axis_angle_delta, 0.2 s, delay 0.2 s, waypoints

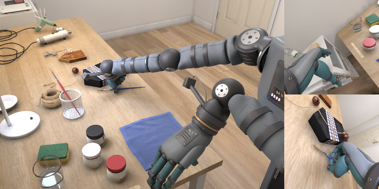R 331 -655 748, -22 3 -98, -36 -93 5, 0, tips 18 35 106, 19 55 108, 6 44 73, -10 40 65, -21 39 59. L 453 -14 951, 0 0 -100, -100 0 0, 96, tips 15 12 123, 21 -106 124, 4 -106 125, -13 -107 122, -28 -104 102. Camera 704 303 1457, -38 -72 -58, -88 47 0

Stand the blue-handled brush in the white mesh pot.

right position: 0.0 0.0 1.5; rotation: -0.59 -0.22 -0.78 0.6; gripper: 0.1; thumb: 0.0 0.4 -0.1; index: 0.0 -0.4 -0.2; middle: 0.0 0.0 -0.5; ring: 0.0 0.0 -0.4; little: 0.1 0.1 -0.4
left position: 0.0 0.0 0.0; rotation: -0.72 -0.69 -0.10 0.1
